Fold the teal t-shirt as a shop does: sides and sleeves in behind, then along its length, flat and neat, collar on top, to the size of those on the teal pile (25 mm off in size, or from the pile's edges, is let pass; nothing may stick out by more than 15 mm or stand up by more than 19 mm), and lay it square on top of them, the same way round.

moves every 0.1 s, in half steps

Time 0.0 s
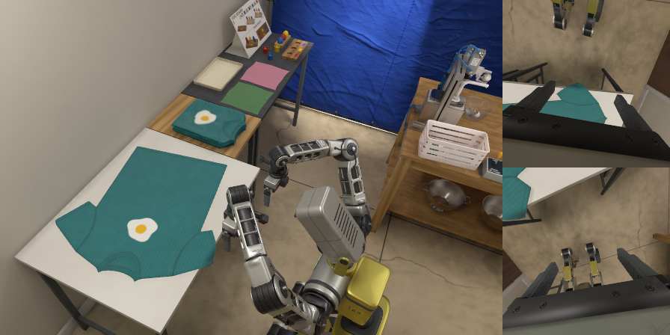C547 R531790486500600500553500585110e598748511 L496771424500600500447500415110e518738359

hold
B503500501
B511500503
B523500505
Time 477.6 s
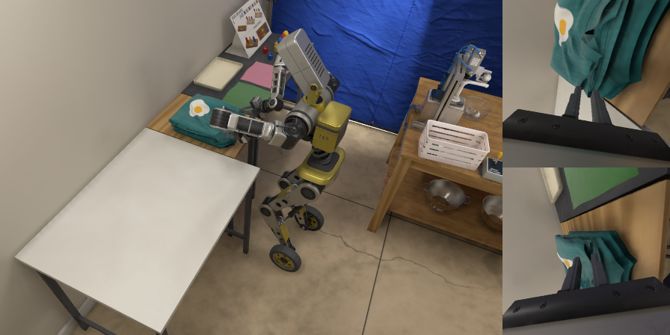C547 R501821661426553542549585480019e553749695 L477821611425553540548585478019e476747551

R507484496 L507486496
hold
R500500500
L499500501
hold
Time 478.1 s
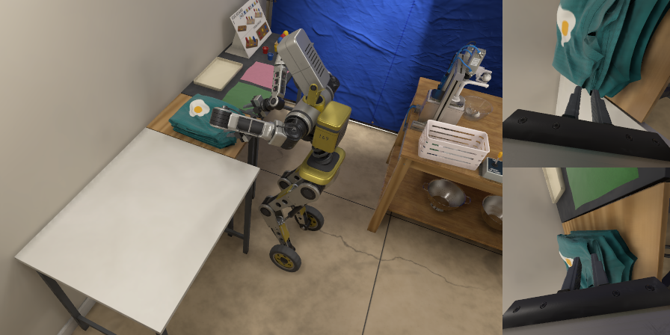C547 R502819660426553542549585480019e554748695 L478819610425553540548585478019e476746551

hold
R499492501497498497500 L497492500500500494500
R496484504491498495500 L492482500498500490500e504486457
R496478504490496493500 L489474500498502487500e507490440
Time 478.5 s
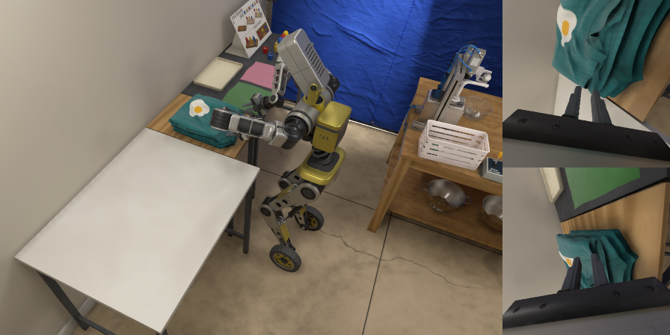C547 R501817661427556539552583477019e556746696 L477817611427557539552582477019e477745547

R495476506488496492500 L490472499497502486500e506498435
R492472506487494491500 L490470499498502484500e509498435
R490470507484494491500 L487468502497502483500e514492444
R488470507483494489500 L485466505498502482500e518478451
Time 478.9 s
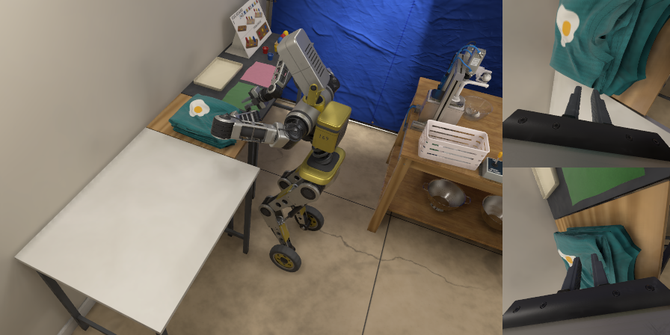C547 R500811662430565530558576471019e565740701 L474810611435566539561575475019e479743533

R488468507483494489500 L485464508497502480500
R485466508483494486500 L483464509496502477500
R482464508483492486500e540472507 L485464510496502477500
R480464509480492487500 L482464513499504477500
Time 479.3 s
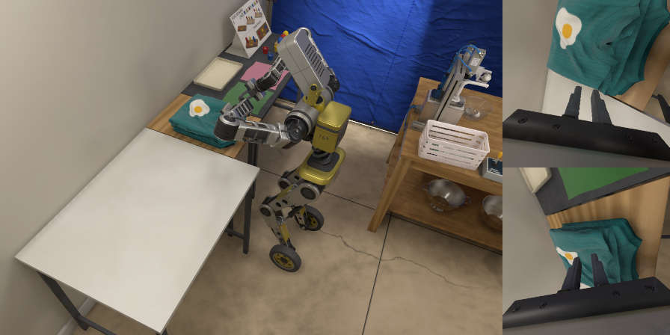C547 R496803664436574518567566466019e574735704 L471802613447576538572564472019e483738526

R478466509480494487500 L482466516499504477500
R475466509480494487500 L479466519502504477500
R472466507481494485500 L479466522502506477500
R469464507481494485500 L478466523502506477500
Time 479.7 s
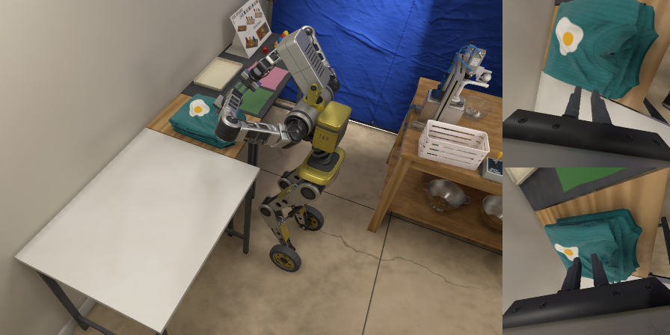C547 R491796665443582504575553460019e578733705 L467795617462583541580551470019e484736523

R466466504481494485500 L478468523501506479500
R465470503483494486500 L480472525501506479500
R465472503483494486500 L478474526501504479500
R465474503484496488500 L481476526502504480500
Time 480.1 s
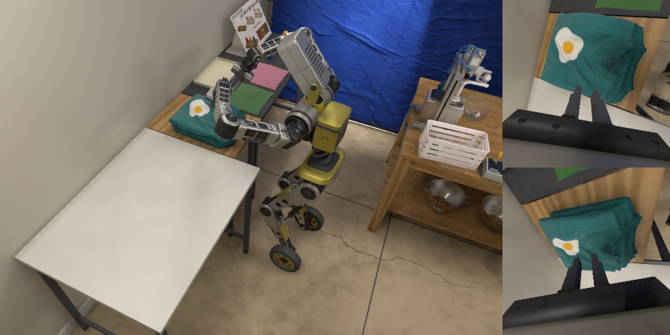C547 R483789666452587490581539457019e574734704 L462789622477588542586538467019e483736527

R465476503486496489500 L481478526502504483500
R467478500487496491500 L482480525501504484500
R469480498487496491500 L482482522501504484500
R472482501488496492500 L484486520501502487500
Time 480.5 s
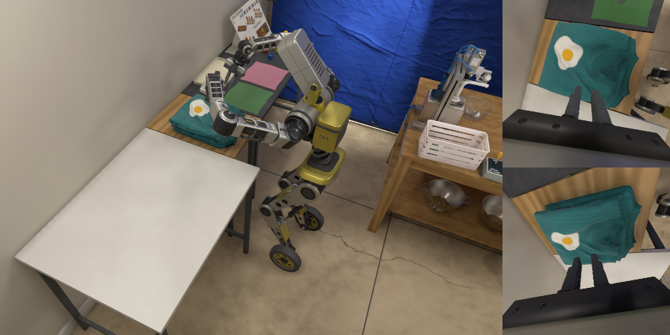C547 R476785666460589480585529456019e568737701 L458784627489589544589528465019e481737532

R475486501490498493500 L486488517501502490500e497496524
R486492500 L493494510
hold
L500500500
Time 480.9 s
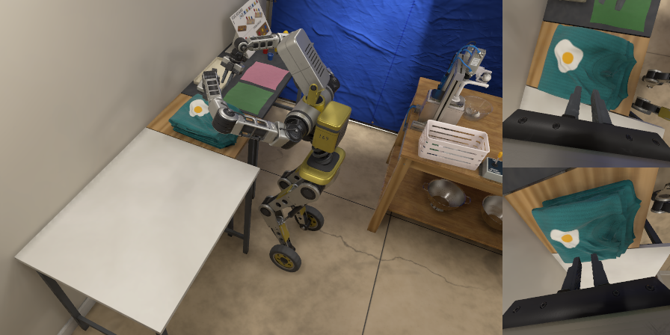C547 R474783666462589477586525455019e564738700 L457783629492589544590525464019e481736536

hold
L500500500
R506502500504500501500 L506502497499500504500
R513506498507502504500 L511504491499498507500
R518508495510502504500 L514506488499498510500
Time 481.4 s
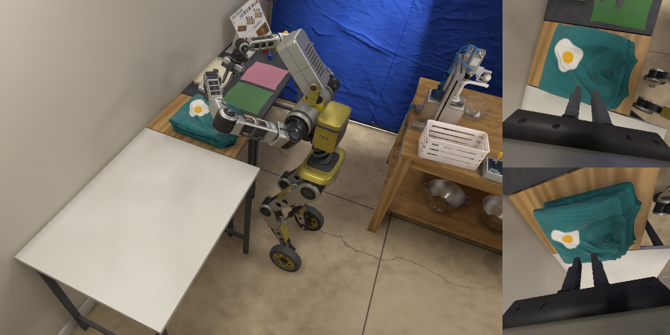C547 R475784666460589479585528455019e565737700 L458784629490589544590527465019e481736534

R521510498510504504500 L515510487498498511500
R521512495511504505500e520480502 L517514485496498513500
R524516495513504507500 L517514485495496514500
R524518495516504507500 L518516484495496514500
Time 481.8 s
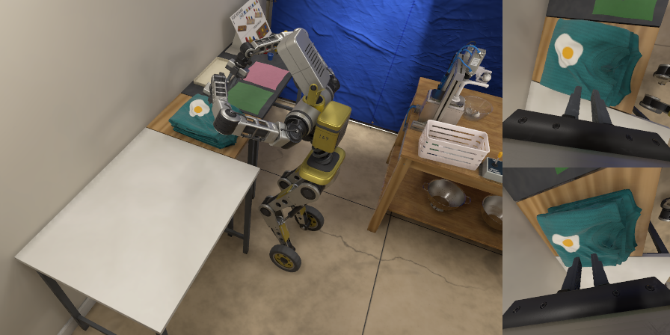C547 R480786665456589488583535456019e570734701 L461786626480589541587535466019e483734532

R525520496516504507503 L521520484496498516503
R525524496516504507500 L521524484495498517500
R527526495516506507500 L519526482494496519500
R525528494517506508500 L518528484494496519500
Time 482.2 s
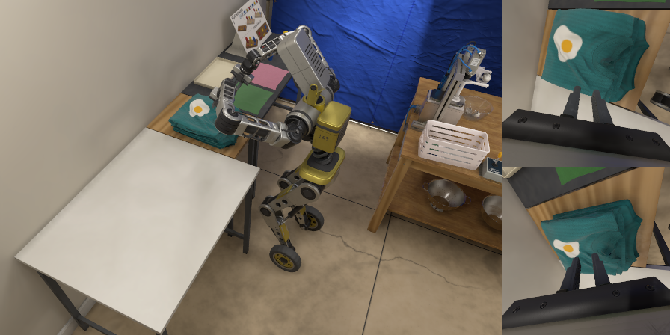C547 R485791664451587500579544458022e573730701 L466791622468587537583545466022e484732530

R524530495517506508500 L518532484495496520500
R524532495517506508500 L517536485495496520500
R523534496520506508500 L517536485494496519500e501488520
R521536495520506508500 L515536487494496519500
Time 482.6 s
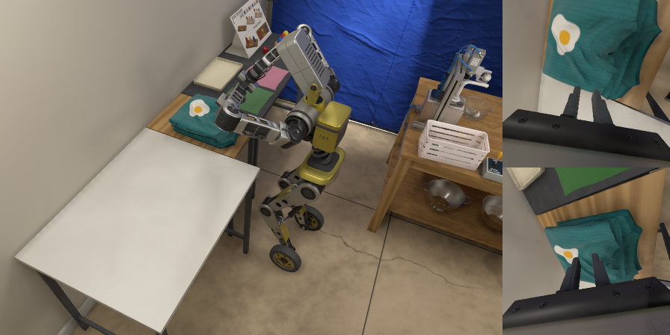C547 R490798663446583514574555461022e572727698 L469798619455583533577555467022e484731533

R521536495517506508500e478492479 L514536485495496520503
R520538494517504508500 L512538487496496519500
R517536494517504508503 L511536488496496519500
R514536494513504509500 L511538491501498517500
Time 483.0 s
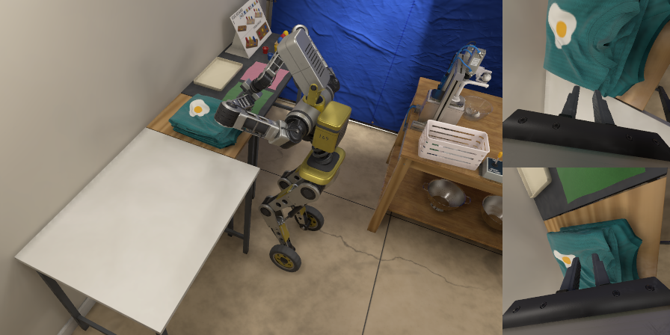C547 R494806662442577527569564466022e567727694 L472806616443577529569564467025e483731539

R513538495509502514500 L510538495505500515500
R510538495508500515500 L508540497506500514500
R508538494506500514500 L507540498506500514500
R507536496506500514500e471528492 L507538498506500514500
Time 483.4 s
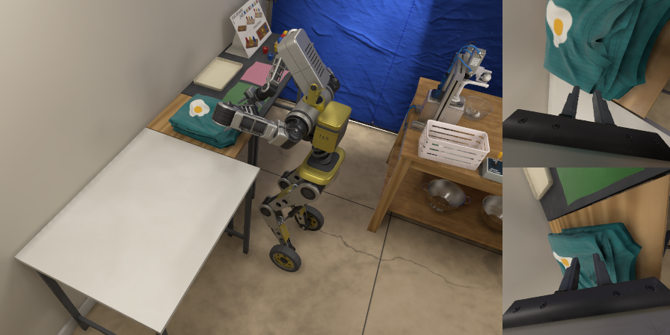C547 R496814661435569532562572470025e561733694 L474814615435569532562573470025e479737546

R507534496506500511500 L507536498506500511500
R506530497505500510500 L506532500505500510500
R504526496505500510500 L504528501503500508500
R503516497 L503516500503500506500
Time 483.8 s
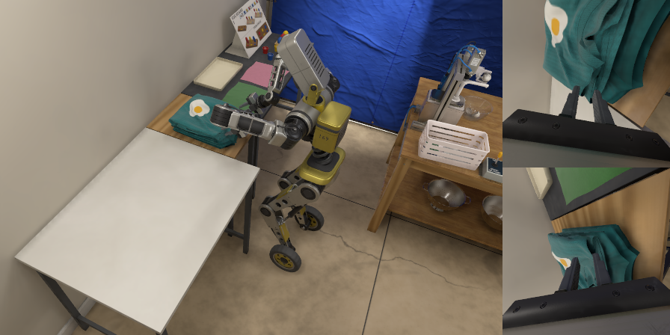C547 R497820660429562534556578473025e555739692 L475821615430562534556578472025e477744552

L501506499
hold
hold
R495500506500500497500 L492498500499500499500e498504487
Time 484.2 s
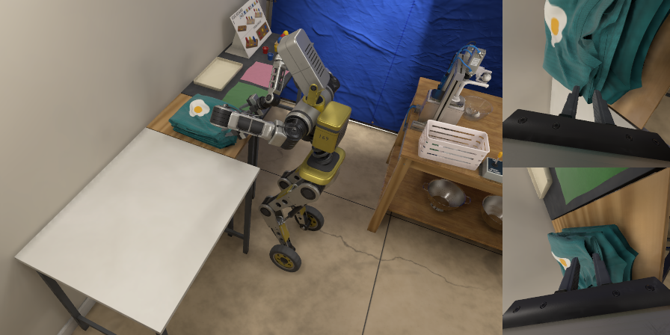C547 R498821660429561534555579473025e555740692 L475822615429561534555579473025e477745552

R489498512498500496500 L482496502498500496500e498506473
R486498517497500494500 L476498502497500494500e498506470
R486498517497500494503 L476498502497500494503e498506470
R486500515497500494500 L479498502497500494500e498508473
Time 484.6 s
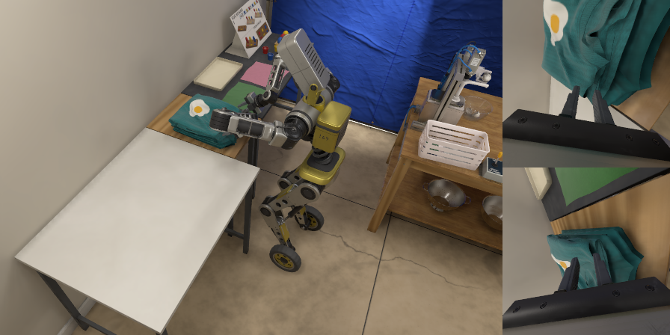C547 R495821663431564533558576472028e557738694 L471822616431564533558576472026e476746547

R488500513497500494500e513506515 L480500501496500493500e499508475
R492502509497500494500e513514518 L487502502498500493500e498510482
R496504507497500494500e509514514 L492502500498500496500e498512484
R496506502e502510507 L497506500
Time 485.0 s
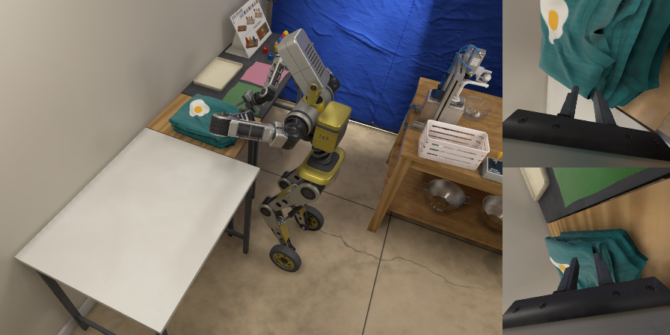C547 R493821665434568532561573470028e559740697 L468822616434568532561573470028e476749542

R499510501 L497508500
R500514500 L499512501
R500516500 L500514500
R500514500 L500514500
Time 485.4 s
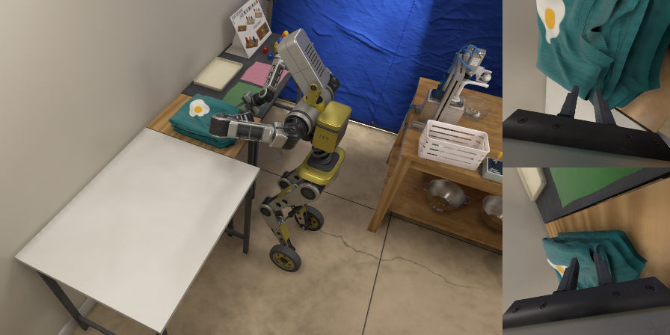C547 R493824665434568532561573470028e558742697 L468824616434568532561573470028e475750543

R500512500 L500510500
R500508500 L500506500
hold
hold
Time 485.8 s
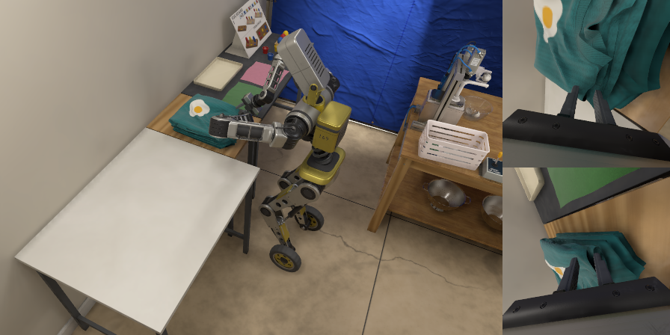C547 R493825665434568532561573470028e558743697 L467826616434568532561573470028e475751543

R497498500499500499500 L499500501500500497500
R496498502498500496503 L496500502498500496503
R494498503497500494500 L492498503497500494500
R492500503496500493503 L492498503497500492503
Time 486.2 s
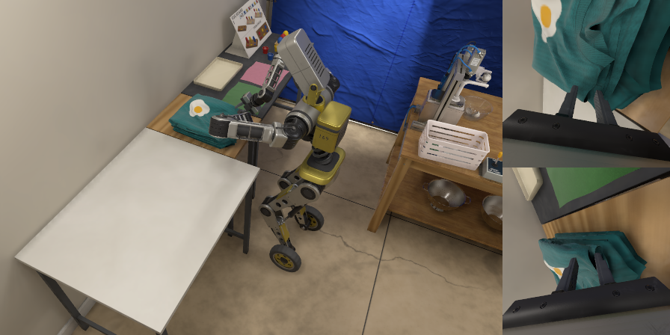C547 R492825666436571531564571469034e558743697 L466825616436571531564571469034e475751543

R492500503497500492500 L490500502497500492500
R493502504495500490500e504502504 L490502502495500490500
R493502504494500486500e506500505 L492502503493500488500
R496504504491500480504e504494501 L493502504490500482504
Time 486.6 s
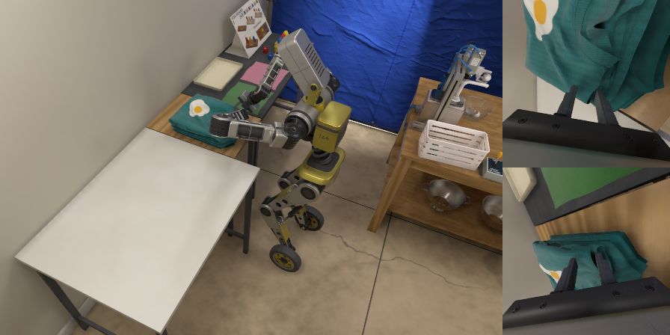C547 R490825667443577528570563466038e559742698 L465826617443577527569563466038e476749542

R496502502491500480500 L496502504491500480500
R497502500491500483500 L497504503492500482500
R497502500492500485500 L499504501492500485500
R499502501493500488495 L500502500494500486496
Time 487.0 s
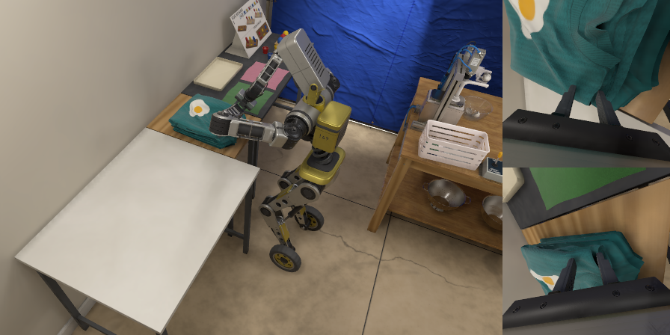C547 R490826667453585523577552463038e559741697 L464826617453585522577552463038e476747542

R500504500496500493500 L501502499
R504504498500500497494 L504504498500500497494
R506504497 L506504497
R506504497500500500493 L506504497500500500492
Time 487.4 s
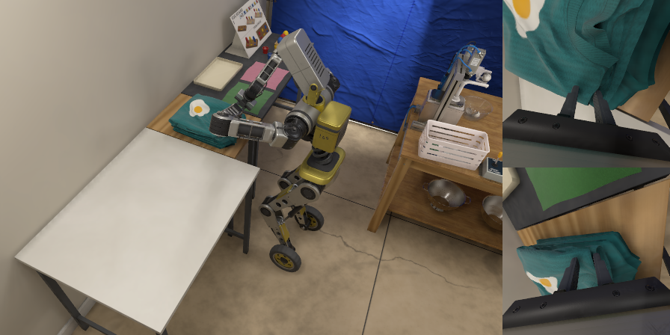C547 R490827666455587522578550462020e559741697 L465827617455587522578550462020e476747542

R506504497 L506504497
R506504497500500500496 L506504497500500500496
R504502498 L506504497
R504502498500500500495 L506504497500500500495
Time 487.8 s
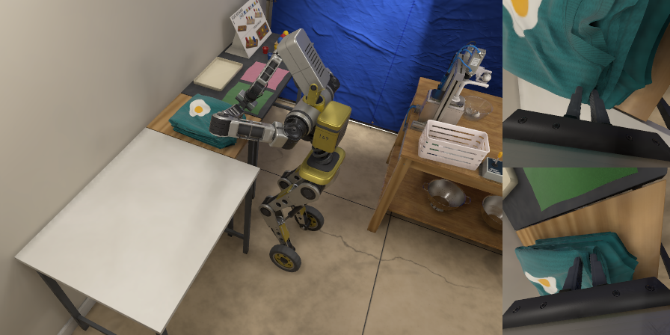C547 R492827666455587522578550462011e559741697 L466828616455587522578550462011e476747542

R506504497
R506504497500500500494 L504502498499500501494
R506504497500500500494 L506504497500500500494
R507504498 L507504496
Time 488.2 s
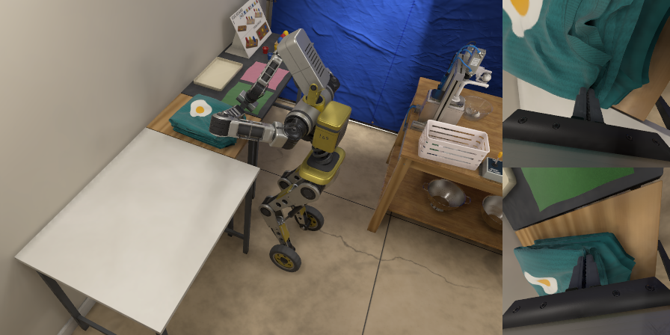C547 R493828665455587522578550462003e559741697 L467829616455587522578550462002e476748542

L504504498500500500500
L503502500
L500500500
hold
R501500499
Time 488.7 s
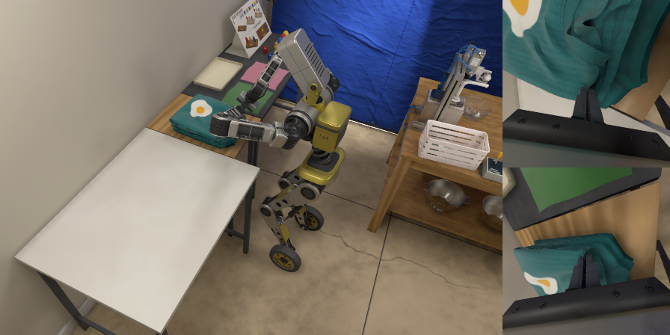C547 R493828665455587522578550462003e559741697 L467829616455587522578550462002e476748542

hold
hold
hold
R500496500502500504500 L500496500502500504500
R501490499503500508500 L501490499504500507500
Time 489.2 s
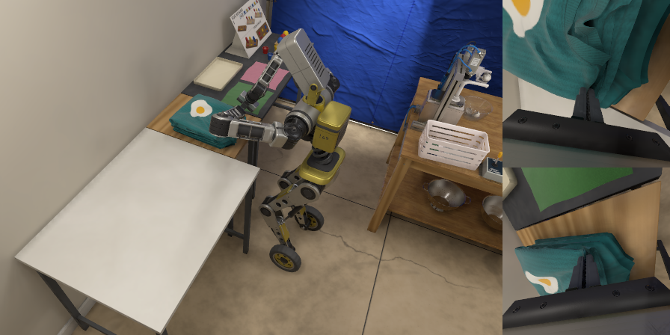C547 R493828665453586523577552463003e559741697 L467828616453586523577552462002e476748542

R503486500505500510500e503488497 L501484499505500510500e504490498
R501482499506500511500 L503482500506500511500
R501482499506500511500 L503482500505500513500
R501482499506500511500 L501482499505500513500
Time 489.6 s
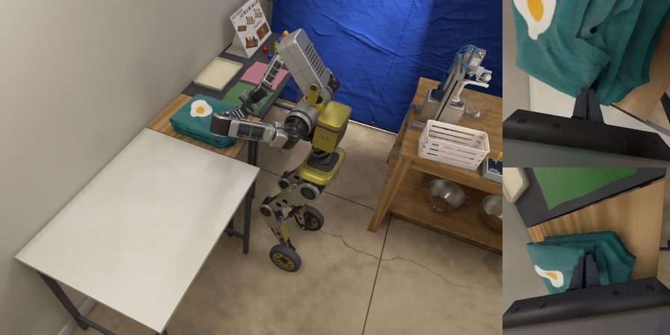C547 R494824665447580526572559465003e560739697 L468824615447580526572559465002e476746541

R503482500506500511500 L503482500506500511500
R501486499505500510500 L503486500506500508500
R500492500 L500492500503500506500
hold
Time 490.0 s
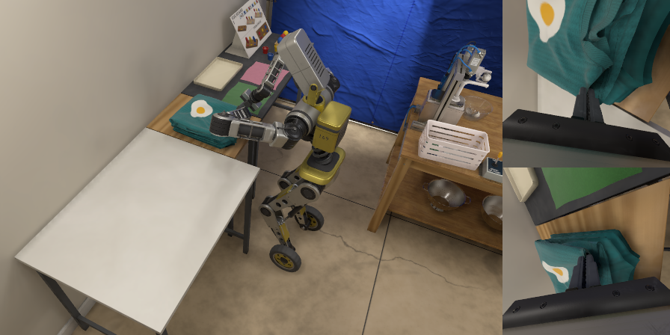C547 R494822665442577528569564467003e561739697 L468822615442577528569564467002e477746540

hold
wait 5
R500498500501500501500 L500498500501500501500
R500496500502500504500 L500494500
R501492501502500504500 L499492499502500504500
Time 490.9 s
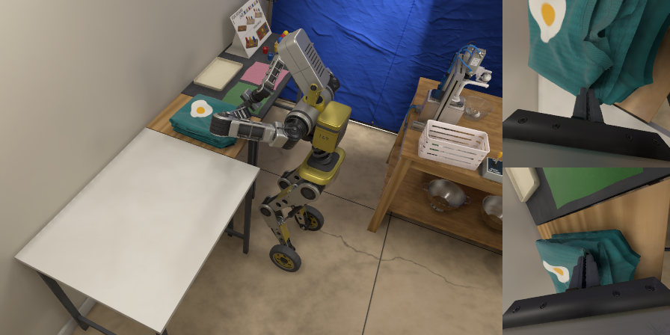C547 R494821665441576529568565467003e561739697 L468822615442576529569565467002e477746540

R501492501502500504500 L499490499502500504500
R500490500503500506500 L501490499502500504500
R501490499503500506500 L501490499503500506500
R501490499503500506500 L501490499504500507500
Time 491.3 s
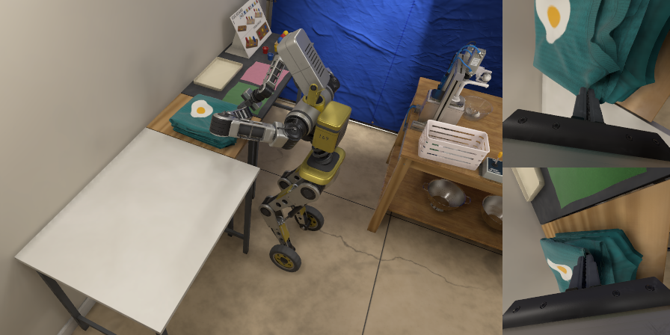C547 R494819665439573530566568468003e561738698 L468819615439574530566568468002e477746540

R501490501503500506500 L501490499503500506500
R503490500503500506500 L501490499502500507500
R503490500503500506500 L503490497503500508500
R503490500502500507500 L506492497504500507500
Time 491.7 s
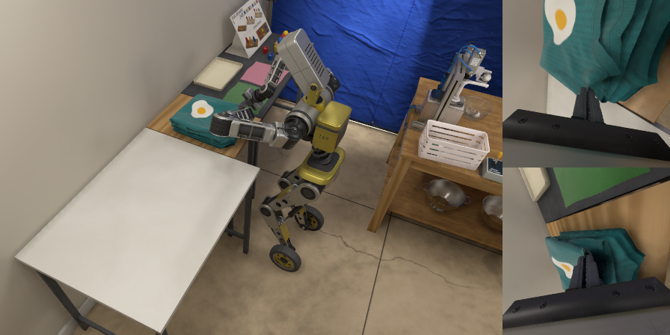C547 R494817665436570531563571470003e562738698 L469817615435570532562572469002e477746539

R503492500503500508500 L504494496503498506500
R506494500504500507500 L506494497503500506500
R507496498503500506500 L507494496503500506500
R508496497503500506500 L510496493503500506500e502496504
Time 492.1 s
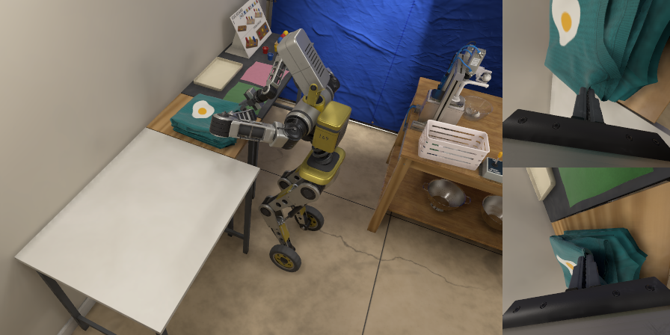C547 R495816665432566533559575472003e562738698 L470816614432566533559575471002e477746539

R511496497503500506500 L514496491503500506500
R513496495502500504500 L514496491502500507500
R511496497502502504500e499494499 L514498491
R511498497502500504500 L512498493500500503500
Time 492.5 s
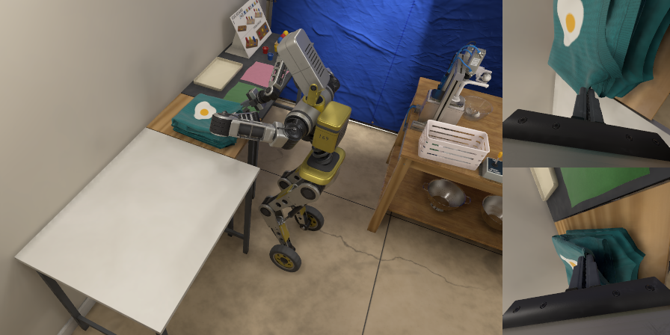C547 R498815664430563534557578472003e562738698 L472815612430563534556578472002e477746540

R508498497503500503500 L511498494503500503500
hold
R501500499
L500500500
hold
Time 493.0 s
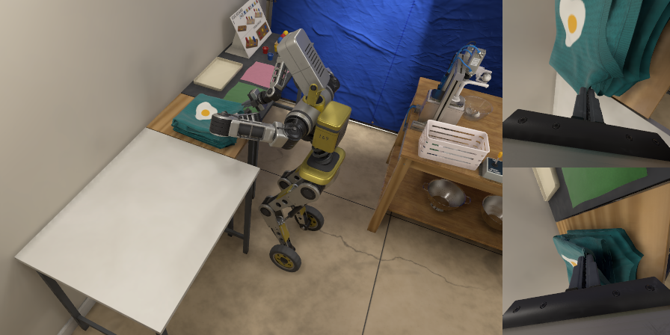C547 R499815663429562535556579473003e561738698 L474815611429562535556579473002e477746540

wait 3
R503506500 L504506498
R504512498 L506510497
R506516497 L507516496
R507518496 L507518496
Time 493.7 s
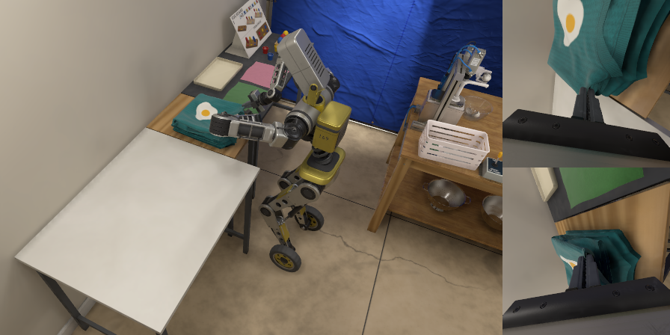C547 R500817663429562535556579473003e560740698 L475817611429562535556579473002e476748541

R507520496 L507522496
R507522496 L507522496
R506524497 L506524497
R503524497 L506524497
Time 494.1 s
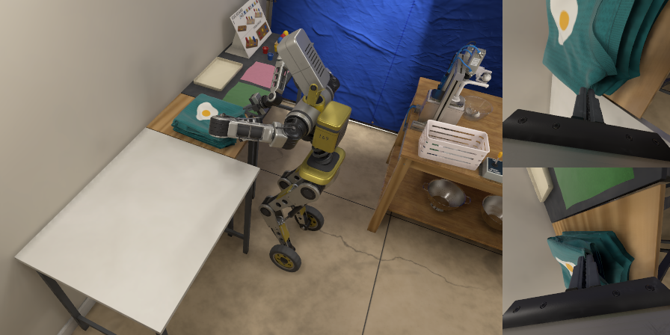C547 R501822662429562535556579473003e558744698 L476822610429562535555579473002e475751543

R503522497 L506522497
R503520497 L504520498
R504518498e490510493 L504518498
R503516500 L501514499
